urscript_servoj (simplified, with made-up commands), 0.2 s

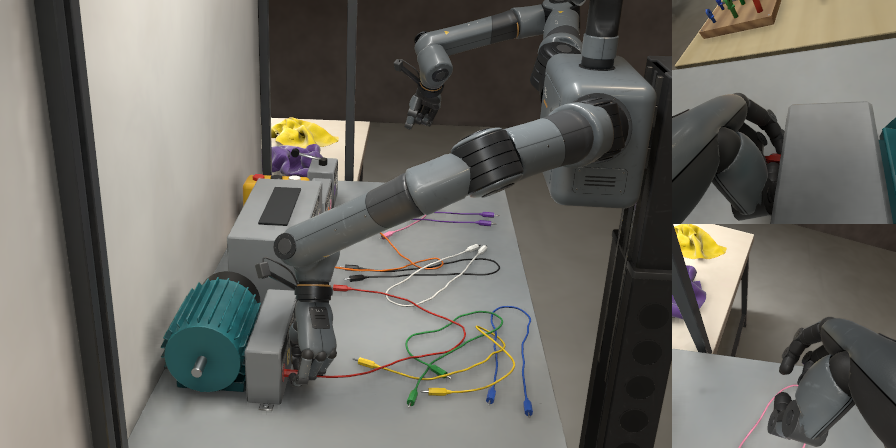R joints 98 121 -109 123 -114 81 -41, 407 -472 205, 37 5 -93, -29 -94 -17, 10, tips 17 28 108, 26 64 109, 6 44 75, -13 40 67. L joints 76 69 -105 69 -102 70 -31, 577 463 37, 32 -1 -95, 49 -85 17, 0, tips 9 -39 104, 25 -55 109, 6 -45 63, -14 -43 56. Torso joints 727. Base. Camera 390 1640 847, 9 -91 -40, -99 -10 1
right: servoj([1.7172, 2.1096, -1.9003, 2.1474, -1.9843, 1.4191, -0.7178])
right: rq_move(229)
right: set_thumb([0.017, 0.028, 0.108])
right: set_index([0.026, 0.064, 0.109])
right: set_middle([0.006, 0.044, 0.075])
right: set_ring([-0.013, 0.040, 0.067])
left: servoj([1.3184, 1.1958, -1.8293, 1.1995, -1.7727, 1.2163, -0.5331])
left: rq_move(255)
left: set_thumb([0.009, -0.039, 0.104])
left: set_index([0.025, -0.055, 0.109])
left: set_middle([0.006, -0.045, 0.063])
left: set_ring([-0.014, -0.043, 0.056])
set_torso([0.727])
set_base([0.000, 0.000, 0.0000])

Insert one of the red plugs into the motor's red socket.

right: servoj([1.7163, 2.1008, -1.9024, 2.1393, -1.9825, 1.4167, -0.7171])
right: set_ring([-0.013, 0.041, 0.066])
left: servoj([1.3228, 1.2013, -1.8297, 1.2115, -1.7878, 1.1968, -0.5677])
left: set_thumb([0.021, -0.057, 0.094])
left: set_index([0.023, -0.032, 0.092])
left: set_middle([0.006, -0.045, 0.064])
left: set_ring([-0.014, -0.043, 0.057])
set_base([0.000, 0.000, 0.0001])
